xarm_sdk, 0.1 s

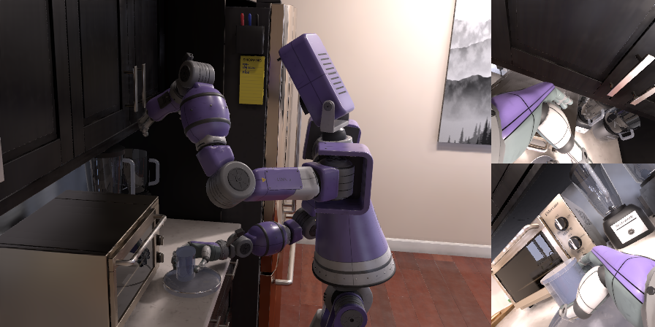R 429 98 61, 24 95 -22, 95 -18 25, 54, tips 15 11 124, 21 82 125, 4 78 125, -12 78 122. L 485 132 517, 9 -78 -62, -91 -32 27, 96, tips 15 12 123, 21 -106 124, 4 -106 125, -13 -107 122. Camera 89 1571 796, 11 -96 -26, -99 -12 3
right.set_servo_cartesian([429.1, 97.5, 61.3, 131.5, -70.4, 126.1])
right.set_gripper_position(477)
right.move_thumb(15.3, 11.3, 124.4)
right.move_index(20.9, 82.0, 125.4)
right.move_middle(4.4, 78.5, 125.5)
right.move_ring(-12.2, 77.9, 121.9)
left.set_servo_cartesian([484.9, 131.6, 516.5, 156.3, -47.2, -52.5])
left.set_gripper_position(850)
left.move_thumb(15.0, 12.0, 123.1)
left.move_index(21.1, -105.6, 124.2)
left.move_middle(4.0, -106.2, 125.3)
left.move_ring(-12.6, -106.9, 121.5)

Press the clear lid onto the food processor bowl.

right.set_servo_cartesian([429.3, 97.1, 62.2, 131.4, -70.3, 126.1])
right.set_gripper_position(317)
right.move_thumb(19.4, 60.0, 108.4)
right.move_index(19.9, 55.2, 119.9)
right.move_middle(4.4, 65.9, 122.0)
right.move_ring(-12.2, 76.2, 121.9)
left.set_servo_cartesian([484.6, 131.6, 516.7, 156.3, -47.2, -52.5])
